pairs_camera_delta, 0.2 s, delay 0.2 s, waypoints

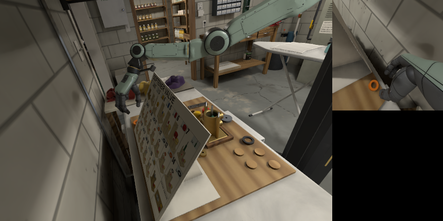R -169 -17 742, 13 83 54, -70 46 -54, 49, tips 19 22 149, 31 90 150, 8 90 150, -13 48 80. Base. Camera 476, -13 -83 -55

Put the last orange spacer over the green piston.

position x=+4 y=+28 z=+18 grip=-1 thumb thumb_x=+0 thumb_y=+0 thumb_z=+0 index index_x=+0 index_y=+0 index_z=+0 middle middle_x=+0 middle_y=-1 middle_z=+0 ring ring_x=+0 ring_y=+0 ring_z=-1 | base forward=+0 left=+0 turn_left=+0.0
